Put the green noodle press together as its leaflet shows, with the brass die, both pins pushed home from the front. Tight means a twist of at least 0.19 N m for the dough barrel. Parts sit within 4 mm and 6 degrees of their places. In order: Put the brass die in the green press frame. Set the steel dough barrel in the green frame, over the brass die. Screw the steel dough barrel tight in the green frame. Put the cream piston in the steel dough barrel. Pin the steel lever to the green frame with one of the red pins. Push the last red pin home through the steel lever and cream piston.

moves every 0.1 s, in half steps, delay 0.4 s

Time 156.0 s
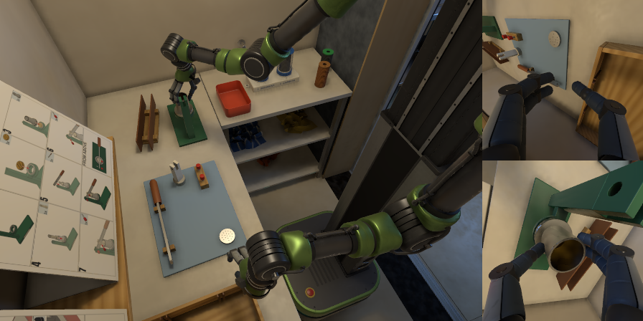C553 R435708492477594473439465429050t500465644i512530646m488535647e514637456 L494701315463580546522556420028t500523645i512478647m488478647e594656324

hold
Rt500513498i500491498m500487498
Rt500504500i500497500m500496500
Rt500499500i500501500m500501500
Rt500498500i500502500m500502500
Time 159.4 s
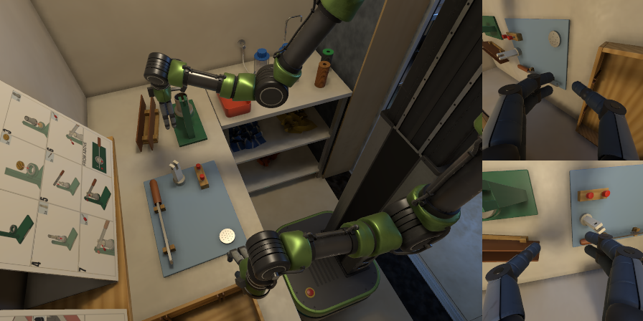C553 R430695441501599486545487412068t500457646i512542646m488542647e525647430 L494701315463580546522556420028t500523645i512478647m488478647e594656324

R515536434505468503500
R511524456504478502500
R505512476
hold
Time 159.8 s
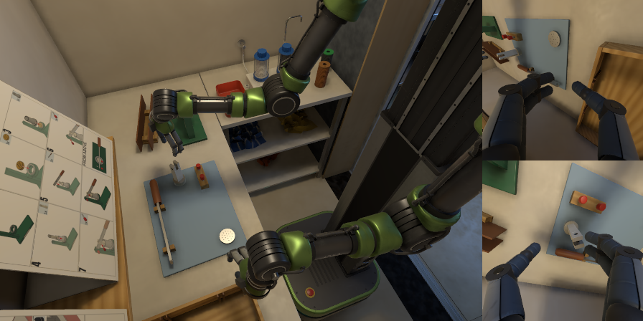C553 R433707421504600495574494433068t500457646i512542646m488542647e530650425 L494701315463580546522556420028t500523645i512478647m488478647e594656324

hold
hold
hold
hold
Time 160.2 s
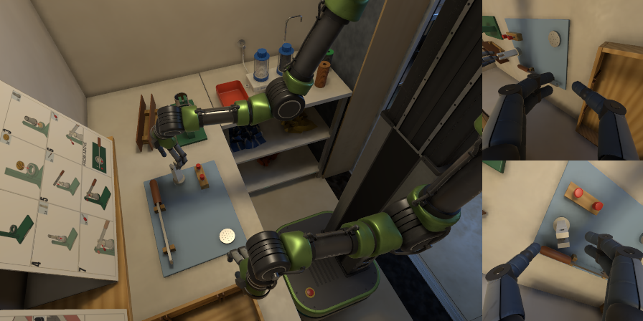C553 R434711414504600498582496443068t500457646i512542646m488542647e531650423 L494701315463580546522556420028t500523645i512478647m488478647e594656324

hold
R502498501
R501500503
hold
hold
R502498501
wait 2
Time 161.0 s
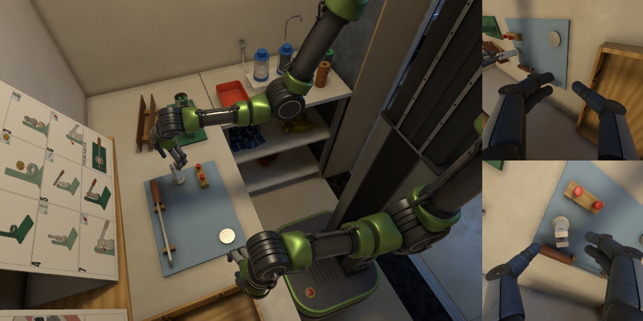C553 R434712414503600498582496443068t500457646i512542646m488542647e531650423 L494701315463580546522556420028t500523645i512478647m488478647e594656324

R503506499t500505500i500495500m500495500
R505516498t500512500i500488500m500488500
R505532498500502500500t500512500i500488500
R505542498t500508500i500493500m500493500
R505540498t500506499i500495500m500495499
R503530499t500504500m500496500
R503518499t500507498i500495499m500494498
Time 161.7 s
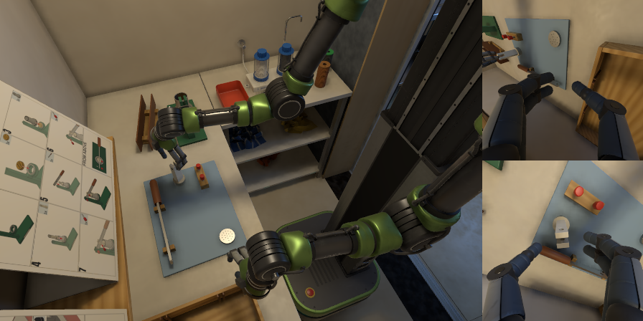C553 R434713414503600498582496443054t500464646i512535647m488535647e531650423 L494701315463580546522556420028t500523645i512478647m488478647e594656324

Rt500514496i500489497m500489497
Rt500499500i500499500m500499500
hold
R502498501
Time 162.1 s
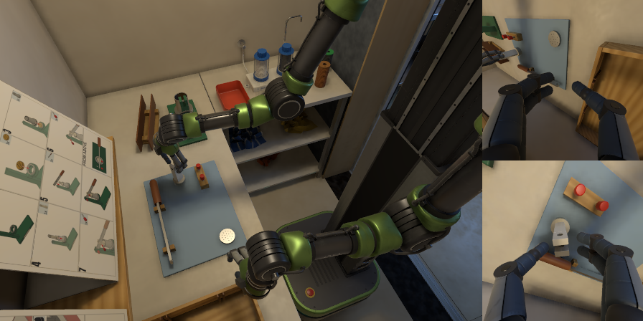C553 R434719414504600498582496442040t500471645i512529647m488529647e531650423 L494701315463580546522556420028t500523645i512478647m488478647e594656324

Rt500497501
hold
hold
Rt500508500i500492500m500492500
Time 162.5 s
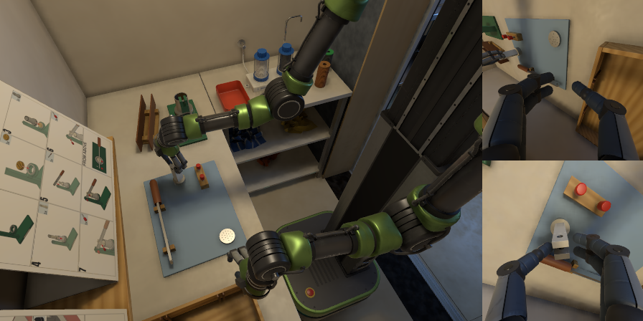C553 R435720414504600498582496442035t500473645i512526646m488525646e531650423 L494701315463580546522556420028t500523645i512478647m488478647e594656324

Rt500512500i500489500m500488500
Rt500512500i500488500m500488500
Rt500502500i500498500m500498500
Rt500509497i500494498m500494498
Rt500516493i500489496m500488495
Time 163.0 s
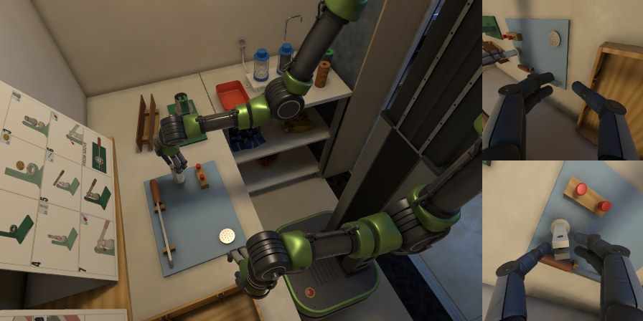C553 R434720414503600498582496442026t500478646i512521647m488521647e531650423 L494701315463580546522556420028t500523645i512478647m488478647e594656324

Rt500521490i500485494m500484493
Rt500518491i500485494m500484493
R502490501t500518492i500484494m500483493
R502476501t500512496i500488496m500487496
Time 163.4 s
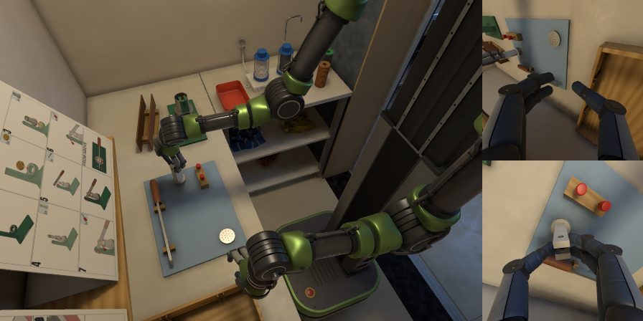C553 R434720414504600498582496442016t500483645i512516646m488517646e531650423 L494701315463580546522556420028t500523645i512478647m488478647e594656324

R498448508t500511496i500489496m500488496
R493414519
R484386541t500513495
R474370565t500515494i500488496m500486495
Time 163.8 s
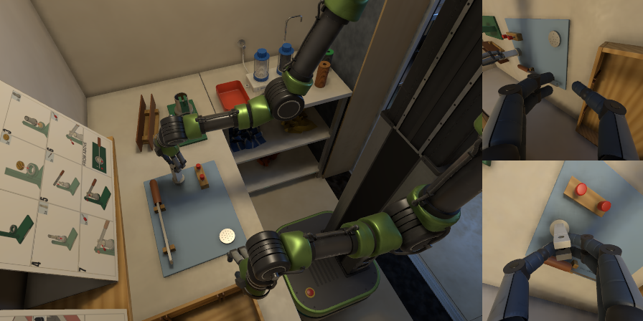C553 R434719414504600498582496442015t500484644i512516646m488516646e531650423 L494701315463580546522556420028t500523645i512478647m488478647e594656324

R466366590t500517493i500486495m500485494
R463370607t500518492i500485494m500483493
R463378620500500500500
R465384628
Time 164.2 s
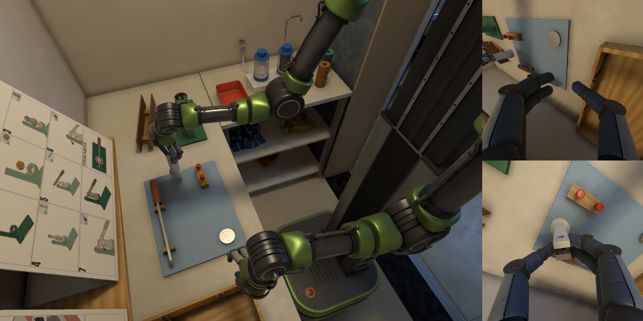C553 R432704419503600498582496442015t500484645i512516646m488516646e530650425 L494701315463580546522556420028t500523645i512478647m488478647e594656324

R472392633500508500500
R478394639502520501500
R488400641502534501500
R497404646502544501500
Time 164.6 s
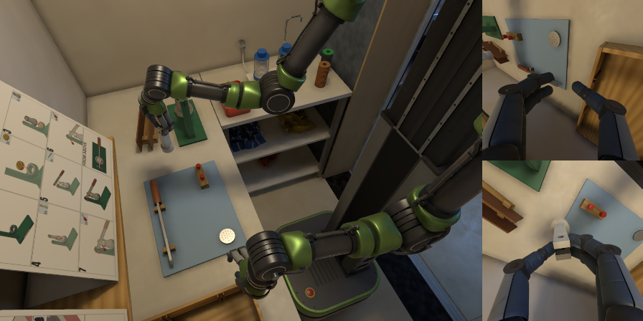C553 R426685437503600497582496442014t500484644i512515646m488516646e523647430 L494701315463580546522556420028t500523645i512478647m488478647e594656324

R512414647502550501500
R527430648502552501500
R543460638500550500500
R554500621500548500500
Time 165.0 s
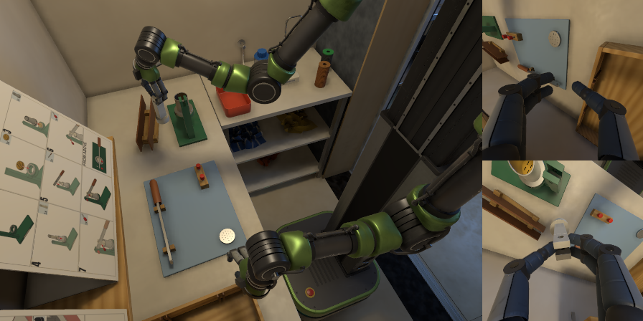C553 R423669459502600497572496431014t500484644i512515646m488516646e515642437 L494701315463580546522556420028t500523645i512478647m488478647e594656324

R553536596500540500500
R544564569503534499500
R529568546503526499500
R518558527503518499500
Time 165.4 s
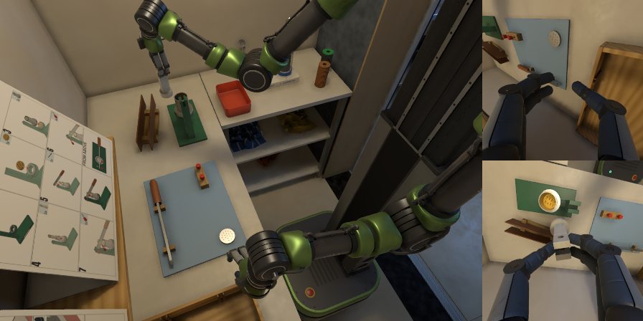C553 R428661481501600496551496414014t500484644i512515646m488516646e512639446 L494701315463580546522556420028t500523645i512478647m488478647e594656324

R509538513502510501500
R506520505
hold
hold
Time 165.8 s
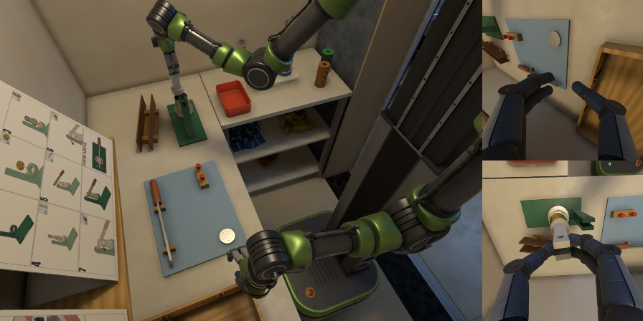C553 R433671491501600497536497407014t500484644i512515646m488516646e516641448 L494701315463580546522556420028t500523645i512478647m488478647e594656324

hold
hold
hold
hold
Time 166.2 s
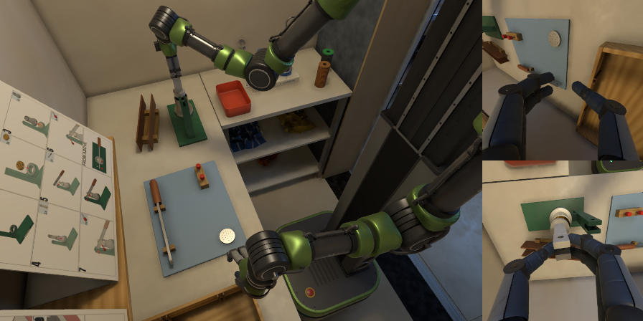C553 R433674492501600497534497406014t500484644i512515646m488516646e517642448 L494701315463580546522556420028t500523645i512478647m488478647e594656324

R504496497
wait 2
R504500497496504498500
R504506497495506497500
R503514499495506497500
R503522499
R503534499498502499500
R504548497
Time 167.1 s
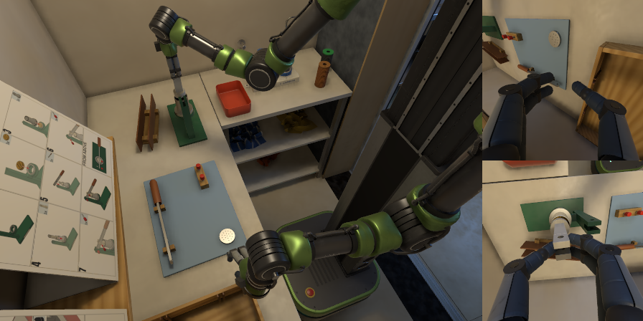C553 R433675492502600496533495406014t500484644i512515646m488516646e517641448 L494701315463580546522556420028t500523645i512478647m488478647e594656324

R505562498
R504570497
R503564499
R503552499
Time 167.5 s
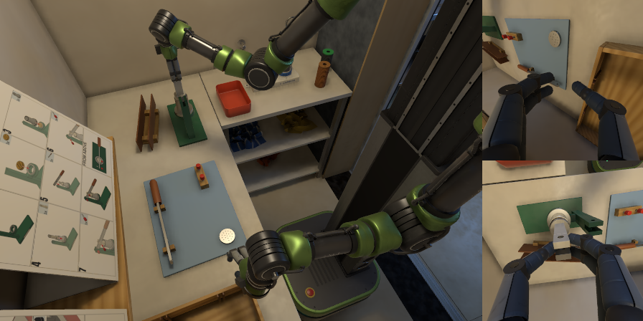C553 R433680492503600494531494405014t500484644i512515646m488516646e517641448 L494701315463580546522556420028t500523645i512478647m488478647e594656324

R503536499
R503522499
R504510497
hold
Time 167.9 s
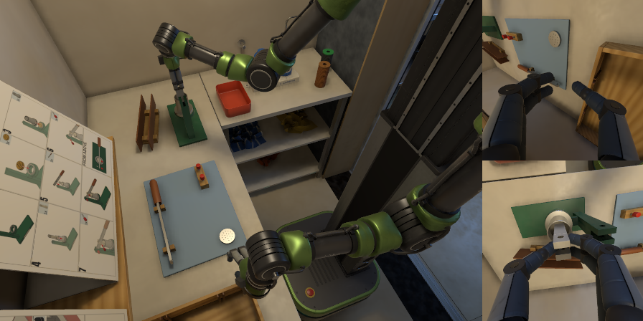C553 R433691492503600494531493405014t500484644i512515646m488516646e518642448 L494701315463580546522556420028t500523645i512478647m488478647e594656324

hold
hold
hold
R503498499t500509497i500492497m500491497
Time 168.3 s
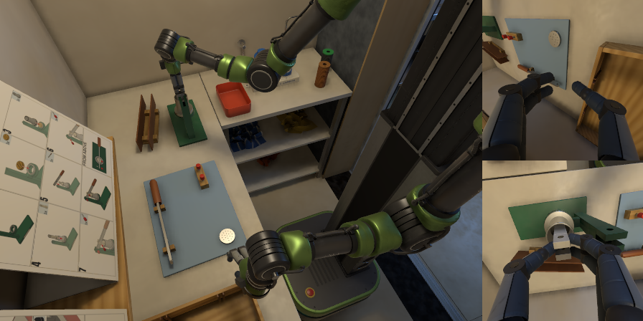C553 R434694492503600494531494405014t500484644i512515646m488516646e519643448 L494701315463580546522556420028t500523645i512478647m488478647e594656324

Rt500500501i500499500m500499500
Rt500499500i500501500m500501500
Rt500498500i500503500m500503500
Rt500497499i500504500m500504500
Rt500493500i500507500m500507500
Rt500492500
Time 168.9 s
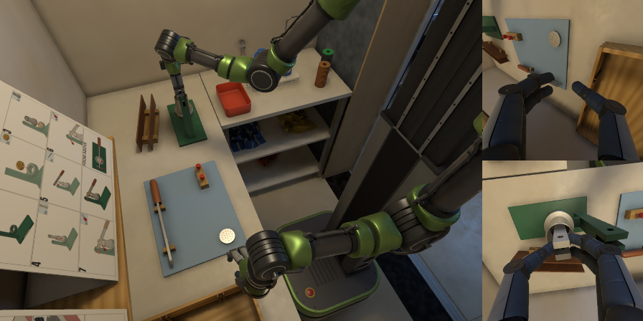C553 R433694492502600494531494405017t500482645i512516646m488517647e519643448 L494701315463580546522556420028t500523645i512478647m488478647e594656324

Ri500505500
Rt500498500
hold
R503490499 L501498503500502500500
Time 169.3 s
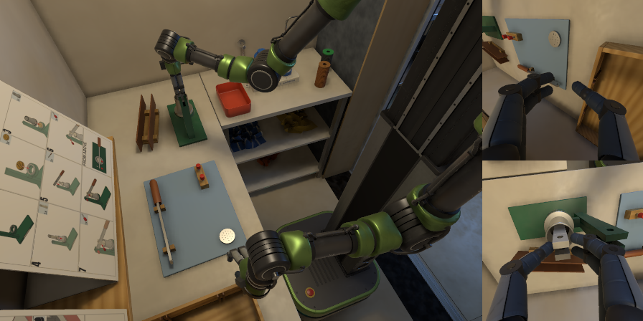C553 R434694492502600494531494405029t500476645i512522646m488523647e519643448 L494701315463580546522556420028t500523645i512478647m488478647e594656324

R503478499 L498498513497508501500
R504462500 L488496532495518502500
R504446500 L480496555491530504500
R515440510504504506500 L469494581487544505500
R532440525508508511500 L459492605481558506500
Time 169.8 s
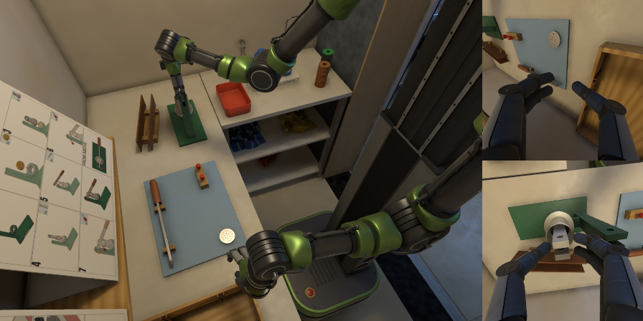C553 R434694492503600494531494405034t500474645i512525646m488525647e519643448 L494701315463580546521556420028t500523645i512478647m488478647e594656324

R559444547514516521500 L456490621479568507500
R584446569520522528500 L454490629477576506500
R604450583525526535500 L454490629476578508500
R617452594528530538500 L454490624476580508500
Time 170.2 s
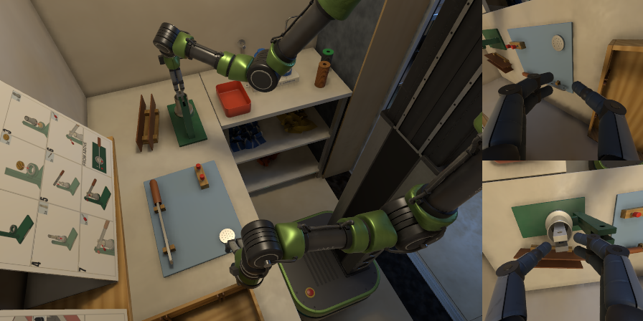C553 R434686492501600495530495405034t500474645i512525646m488525647e520643448 L490700324469582548506552415028t500523645i512478647m488478647e590656325

R618458594530530539500 L455490623476580508500
R616462591528530538500 L456490621476580508500
R603470580523526534500 L456490621476578508500
R586476570520522528500 L457490619476578508500
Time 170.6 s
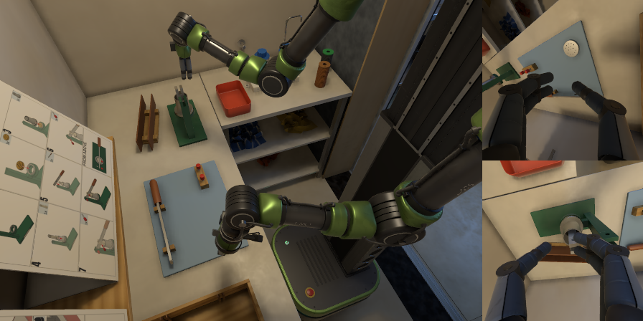C553 R446678503486599506519509402034t500474645i512525646m488525647e534650446 L483699345486588546469540414028t500523645i512478647m488478647e581654328

R567482553514516521500 L456490621476580508500
R547486537511510514500 L456490621476580508500
R530492521507506508500 L456490625476580508500
R517496511 L455490627478578509500
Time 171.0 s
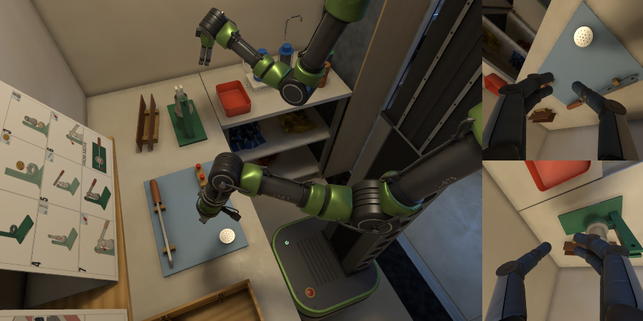C553 R463672518468592524500525403034t500474645i512525646m488525647e549654441 L476698364501593536433527431028t500523645i512478647m488478647e569650335

L457490628478576509500
L457490624480570508500
L463490611481562506500
L468490596486552506500
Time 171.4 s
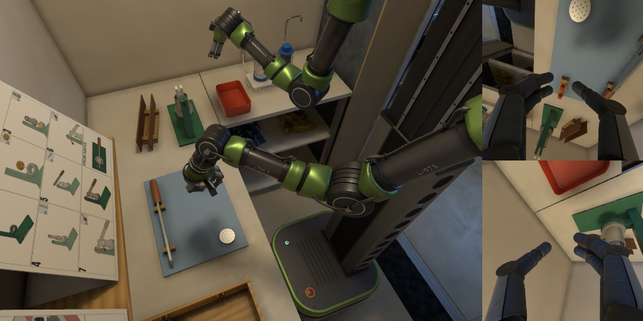C553 R470670524463588531492530405034t500474645i512525646m488525647e553655439 L469697383510597520408517464028t500523645i512478647m488478647e557643345

L479492574488538505500
R504496497 L486494551494526504500
L492496530496516503500
L497496514
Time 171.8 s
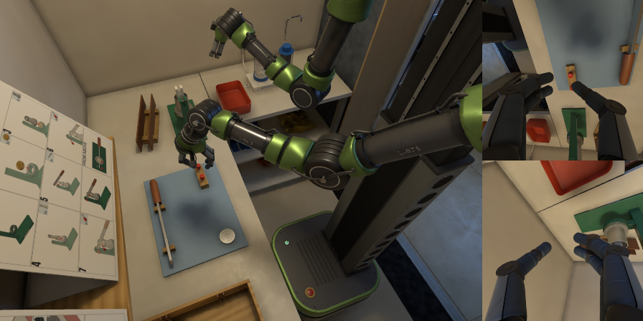C553 R471670525463587531492530405034t500474645i512525646m488525647e554655439 L461696402511599505401511499028t500523645i512478647m488478647e547633358

hold
hold
L503498499
hold
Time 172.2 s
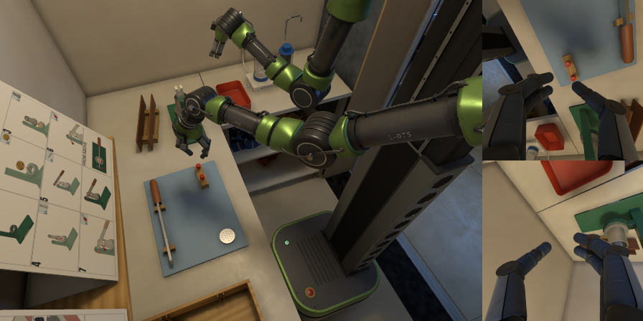C553 R471670525463587531492530405034t500474645i512525646m488525647e554655439 L459696410510600499401510514028t500523645i512478647m488478647e543627363

hold
hold
L504498497
L505496494
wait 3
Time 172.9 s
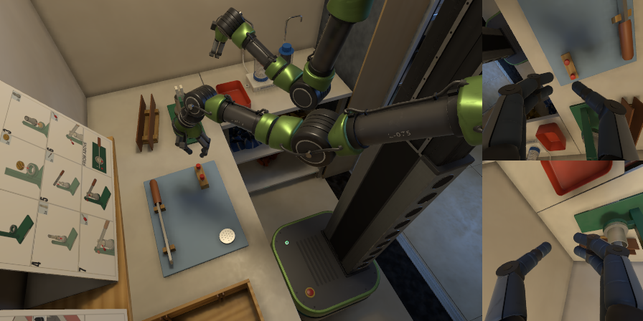C553 R471670525463587531492530405034t500474645i512525646m488525647e554655439 L458696411510600499402510515028t500523645i512478647m488478647e543627363

hold
hold
R503506499e499508502 L504506497e496504503
R503520499e499522502 L504518497e496518503
R503538499e499538502 L503536499e496534503
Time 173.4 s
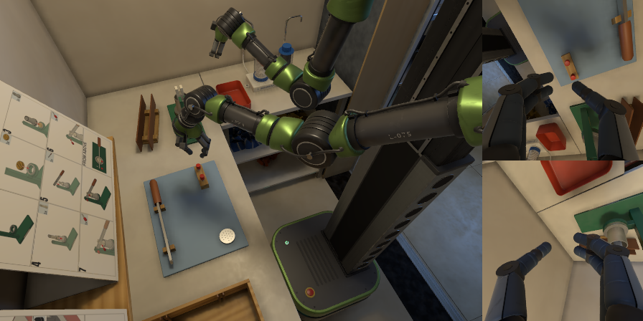C553 R471670525463587531492530405034t500474645i512525646m488525647e554655439 L459695410510600499402510515028t500523645i512478647m488478647e544628362

R503554499e500550500 L503554499e496544503
R503564499e501556498 L501564498e494548504
R503562499e501556498 L501564498e496552503
R503558499e500556500 L503558499e496552503
R504552497e500556500 L503554499e497552501
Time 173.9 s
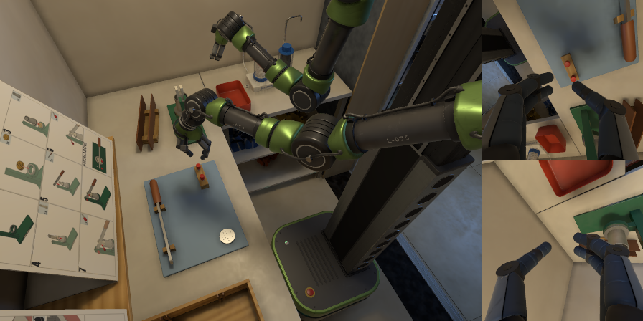C553 R471675525463587531492530405034t500474645i512525646m488525647e554660439 L459700410510600499402510515028t500523645i512478647m488478647e543632362

R504554497e500556500 L504554497e497552501
R504552497e499556502 L504552497e497552501
R503552499e497556501 L504552497e497552501
R503552499e497556501 L503552499e497552501
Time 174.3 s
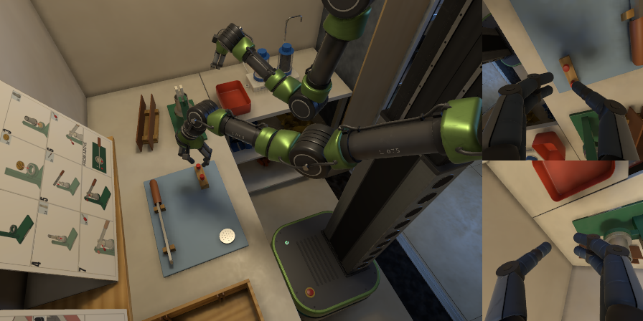C553 R471685525463587531492530405034t500474645i512525646m488525647e554669439 L459711410510600499402510515028t500523645i512478647m488478647e543641362

R503550499e496556503 L503550499e497554501
R503542499e496556504 L503542499e499556502
R503526499e496542504 L503526499e499542502
hold
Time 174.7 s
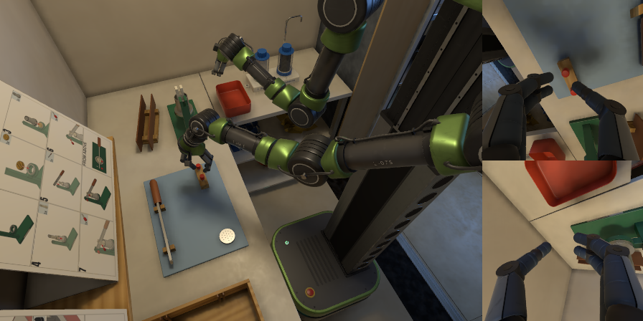C553 R471694525463587531492530405034t500474645i512525646m488525647e554677439 L459719410510600499402510515028t500523645i512478647m488478647e543649362

hold
hold
hold
hold
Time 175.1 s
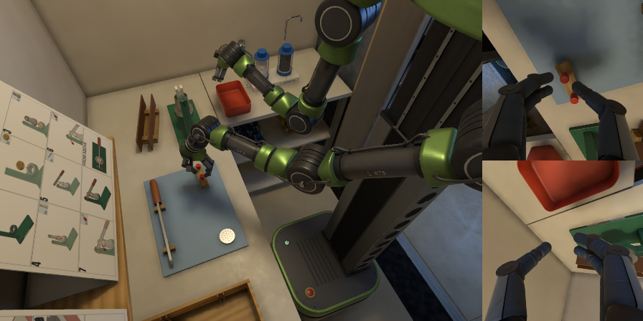C553 R471700525463587531492530405034t500474645i512525646m488525647e554685439 L458725410509600499402510515028t500523645i512478647m488478647e544657362

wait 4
L503506499500502500500
L502516501
L499530502
L496538503499502502500
L499536502
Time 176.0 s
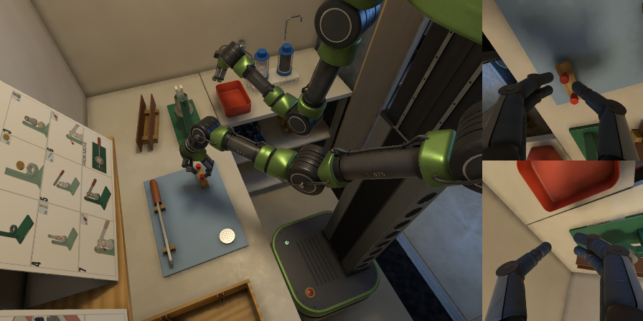C553 R471700525463587531492530405034t500474645i512525646m488525647e554685439 L459725410510600499402510515028t500523645i512478647m488478647e543657362

L502530501
hold
hold
hold
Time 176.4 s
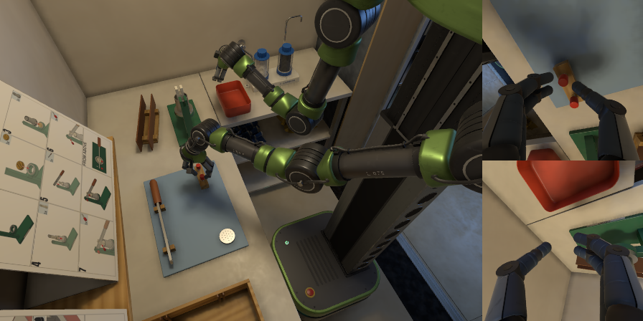C553 R471700525463587531492530405034t500474645i512525646m488525647e553685439 L458730411510600498402510516028t500523645i512478647m488478647e542655364

hold
hold
Lt500495500i500505500m500505500
hold
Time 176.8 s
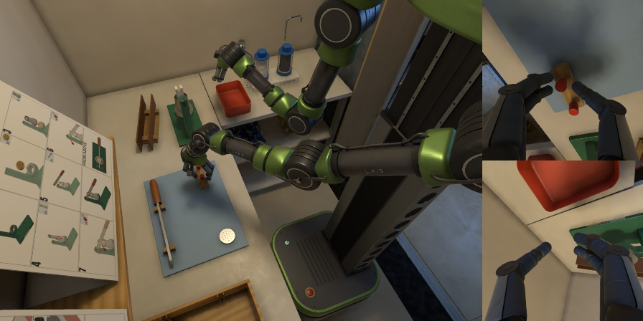C553 R471700525463587531492530405034t500474645i512525646m488525647e554685439 L458733411509600498402509516028t500523645i512478647m488478647e541654364

Lt500495500i500505500m500505500
Lt500495500i500505500m500505500
Lt500495500i500505500m500505500
Lt500495500i500505500m500505500
Lt500495500i500505500m500505500
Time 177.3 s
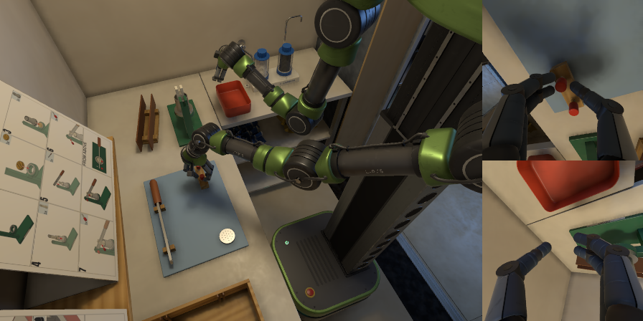C553 R471700525463587531492530405034t500474645i512525646m488525647e554685439 L458733411509600498402509516019t500519645i512482647m488482647e541654364

Lt500499500i500505500m500501500
Lt500499500i500501500m500501500
Lt500492496i500505497m500507497
Lt500485493i500509495m500512495
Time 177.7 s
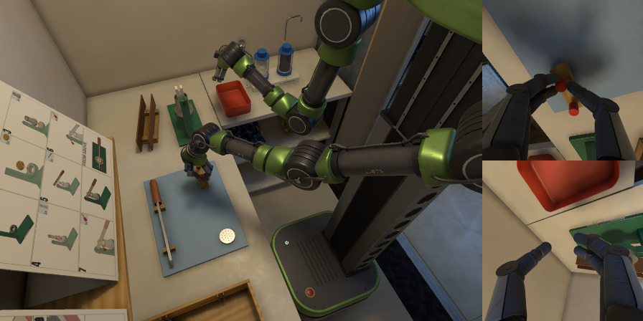C553 R471700525463587531492530405034t500474645i512525646m488525647e554685439 L458733411509600498402509516010t500514646i512487647m488486647e541654364

hold
L503490499
L504476497t500488495i500508497
L504460497m500512495
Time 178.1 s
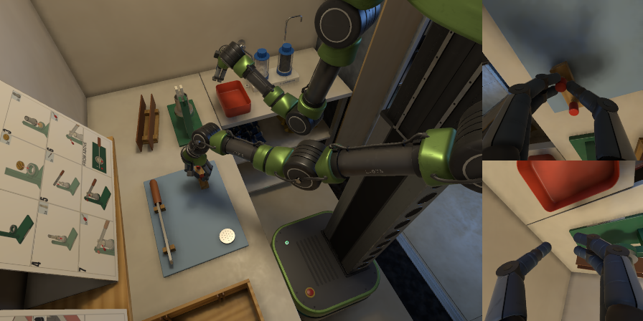C553 R471700525463587531492530405034t500474645i512525646m488525647e554685439 L458733411509600498402509516007t500512645i512489646m488487647e541654364

L503446495
L505440480496498504500
L508444457491494509500
L513448424485490517500
